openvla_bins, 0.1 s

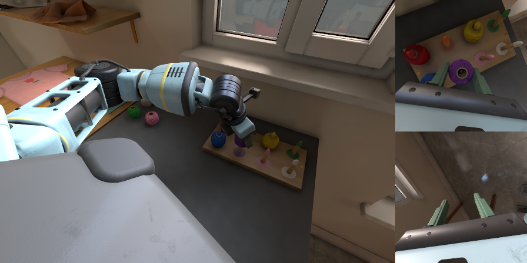R 393 585 280, 34 37 86, -64 77 -7, 60. L 150 20 569, 40 51 76, 41 65 -65, 53. Base. Head 46 46. Camera 1263, 0 -70 -72

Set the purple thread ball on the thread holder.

128 128 128 128 128 128 140 127 129 129 128 128 128 118 128 128 128 128 128
